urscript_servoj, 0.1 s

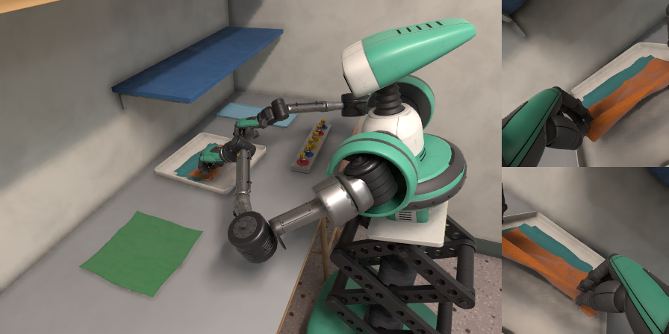R joints 68 47 -59 112 28 -66 60, 621 -123 60, 28 11 -95, 96 5 29, 0, tips 15 39 126, 22 54 127, 4 53 128, -12 47 121, -28 49 109. L joints 73 40 -65 110 24 -67 64, 622 70 62, 30 -12 -95, -95 8 -31, 0, tips 15 -52 119, 22 -59 126, 4 -56 125, -12 -52 122, -28 -54 109. Torso joints 151. Base. Camera -2 900 760, 41 -72 -56, -88 -46 -5
servoj([1.1926, 0.8232, -1.0287, 1.9586, 0.4806, -1.1437, 1.0393]) # right
rq_move(255) # right
set_thumb([0.015, 0.039, 0.126]) # right
set_index([0.022, 0.054, 0.127]) # right
set_middle([0.004, 0.053, 0.128]) # right
set_ring([-0.012, 0.047, 0.121]) # right
set_little([-0.028, 0.049, 0.109]) # right
servoj([1.2765, 0.7051, -1.1370, 1.9202, 0.4221, -1.1781, 1.1127]) # left
rq_move(255) # left
set_thumb([0.015, -0.052, 0.119]) # left
set_index([0.022, -0.059, 0.126]) # left
set_middle([0.004, -0.056, 0.125]) # left
set_ring([-0.012, -0.052, 0.122]) # left
set_little([-0.028, -0.054, 0.109]) # left
set_torso([0.151])
set_base([0.000, 0.000, 0.0000])

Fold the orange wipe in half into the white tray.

servoj([1.1715, 0.8421, -1.0263, 1.9930, 0.4783, -1.1518, 1.0556]) # right
rq_move(254) # right
set_thumb([0.017, 0.065, 0.117]) # right
set_index([0.020, 0.040, 0.121]) # right
set_middle([0.005, 0.042, 0.122]) # right
set_ring([-0.012, 0.048, 0.121]) # right
servoj([1.2592, 0.7201, -1.1395, 1.9518, 0.4160, -1.1927, 1.1231]) # left
set_thumb([0.022, -0.086, 0.092]) # left
set_index([0.019, -0.029, 0.109]) # left
set_middle([0.005, -0.042, 0.118]) # left
set_little([-0.028, -0.055, 0.109]) # left
set_base([0.000, 0.000, -0.0001])
